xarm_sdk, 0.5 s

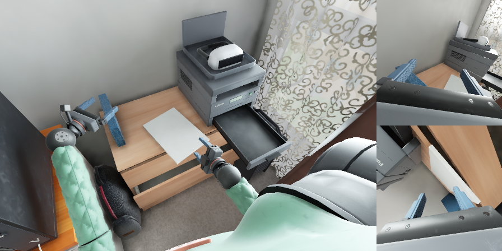R 515 -300 75, 95 4 -30, -28 45 -85, 68. L 787 11 245, 61 -79 -7, -79 -61 -2, 110. Camera 123 -38 802, 56 -29 -77, -46 -89 0
right.set_servo_cartesian([515.2, -300.0, 75.4, -109.5, 26.3, -96.5])
right.set_gripper_position(526)
left.set_servo_cartesian([787.4, 10.7, 245.0, -164.8, -85.7, -67.5])
left.set_gripper_position(850)

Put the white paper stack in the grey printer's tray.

right.set_servo_cartesian([494.0, -303.5, 32.4, -95.9, 10.7, -82.9])
right.set_gripper_position(472)
left.set_servo_cartesian([787.4, 10.9, 244.6, -164.6, -85.8, -67.7])
